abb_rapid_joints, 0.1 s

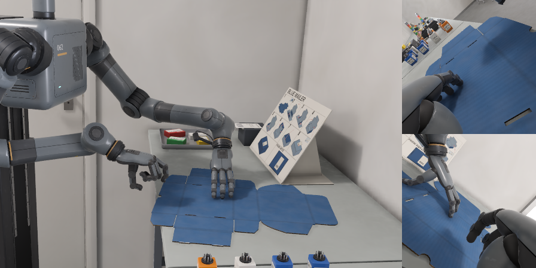R joints -30 12 -44 123 -43 -43 40, 403 -58 58, 35 5 -93, 92 14 36, 37, tips 17 10 114, 27 83 115, 6 44 75, -13 40 67. L joints 27 26 -27 82 65 -69 -54, 577 107 -1, 2 -3 -100, -22 98 -3, 96, tips 18 38 106, 32 -130 106, 6 -130 109, -21 -131 104. Torso joints 746. Base. Camera 763 -1370 600, -16 95 -27, 98 18 5
T_ROB_R: MoveAbsJ [-29.6,11.8,-43.8,122.8,-43.0,-43.2,40.3], vmax, fine, tool0;
T_ROB_R: g_MoveTo 36.9;
T_ROB_R: Set_thumb [17.3,9.9,113.5];
T_ROB_R: Set_index [27.1,82.7,115.1];
T_ROB_R: Set_middle [5.6,43.9,74.8];
T_ROB_R: Set_ring [-13.1,39.9,66.8];
T_ROB_L: MoveAbsJ [26.8,25.6,-27.3,82.3,64.6,-69.3,-53.6], vmax, fine, tool0;
T_ROB_L: g_MoveTo 96.0;
T_ROB_L: Set_thumb [18.3,37.6,105.7];
T_ROB_L: Set_index [31.8,-130.0,106.4];
T_ROB_L: Set_middle [5.6,-129.6,108.5];
T_ROB_L: Set_ring [-20.5,-130.8,104.2];
Set_torso [745.8];
Set_base [0.0,0.0,0.0];

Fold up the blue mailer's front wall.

T_ROB_R: MoveAbsJ [-29.1,11.6,-43.9,122.7,-42.7,-43.7,40.1], vmax, fine, tool0;
T_ROB_R: Set_thumb [17.2,9.9,114.0];
T_ROB_R: Set_index [26.8,82.9,115.1];
T_ROB_R: Set_middle [5.6,43.9,75.4];
T_ROB_L: MoveAbsJ [25.2,24.7,-26.4,80.4,65.1,-66.9,-52.9], vmax, fine, tool0;
T_ROB_L: Set_thumb [28.3,36.3,107.7];
T_ROB_L: Set_index [32.0,-129.9,106.5];
T_ROB_L: Set_middle [5.6,-130.8,107.3];
T_ROB_L: Set_ring [-20.8,-130.3,104.5];
Set_torso [744.7];
